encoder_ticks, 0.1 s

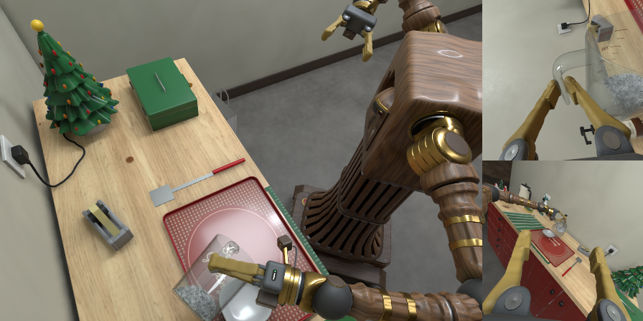R joints 133 44 77 136 -14 6 125, 309 59 348, 14 99 -7, 97 -13 22, 100. L joints 107 111 80 100 134 12 -135, 454 635 225, 100 2 -3, -3 -6 -100, 8. Torso joints 373. Camera 384 784 801, 14 -55 -82, -96 -29 4
3557,2546,2920,3594,1884,2119,3469,100,3265,3306,2961,3191,3574,2184,511,8,373

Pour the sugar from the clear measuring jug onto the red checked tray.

3557,2547,2920,3595,1883,2119,3469,100,3284,3314,2940,3206,3572,2176,485,0,373
